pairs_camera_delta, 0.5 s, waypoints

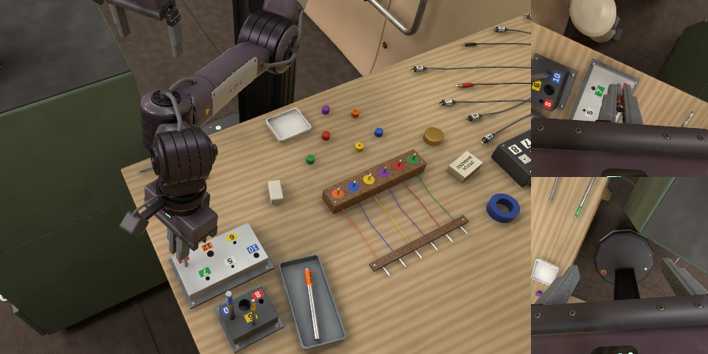R -215 -257 881, -1 58 82, -89 -38 26, 110. L -139 115 759, -15 69 71, -73 -56 39, 7. Camera 784, 1 -58 -81

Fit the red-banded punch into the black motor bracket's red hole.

R: position x=+0 y=+0 z=+0 | L: position x=+4 y=-23 z=-37 rotation rx=-0.2 ry=-0.2 rz=-0.3 grip=-7
